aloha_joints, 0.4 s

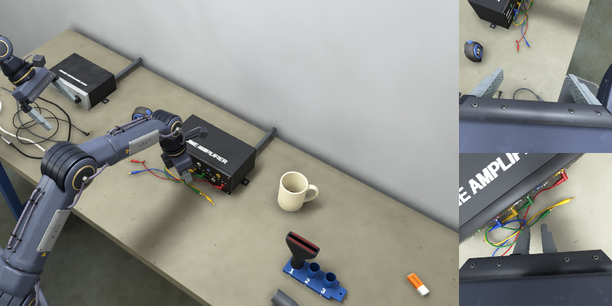R joints -16 51 -28 61 -9 63 30, 640 -256 63, 14 -17 -98, -48 -87 8, 18. L joints 4 19 21 86 7 61 -64, 502 78 236, 17 -59 -79, -96 -28 0, 110. Torso joints 460. Camera -52 -854 1233, 55 36 -76, 58 -81 3
[0.076, 0.338, 0.360, 1.509, 0.129, 1.071, -1.114, 1.00, -0.279, 0.893, -0.482, 1.059, -0.163, 1.097, 0.528, 0.16, 0.460]

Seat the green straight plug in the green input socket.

[0.076, 0.338, 0.360, 1.509, 0.129, 1.071, -1.114, 1.00, -0.263, 0.910, -0.575, 1.025, -0.001, 1.120, 1.037, 0.16, 0.460]
